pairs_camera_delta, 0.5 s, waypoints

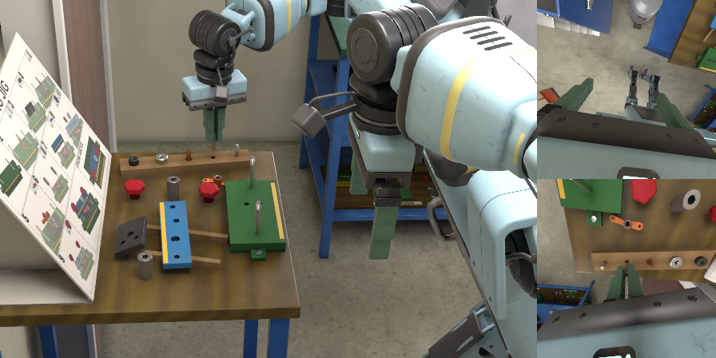R -104 -84 1566, -5 83 56, -91 19 -36, 7. L 113 40 923, -5 83 56, -9 -56 83, 110. Base. Camera 876, 5 -83 -56

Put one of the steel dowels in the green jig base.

R: position x=+48 y=-3 z=-94 rotation rx=-0.8 ry=+12.2 rz=+8.0 grip=-7 | L: position x=+0 y=+0 z=+0 rotation rx=+0.0 ry=+0.0 rz=+0.1 | base forward=+0 left=+0 turn_left=+0.0
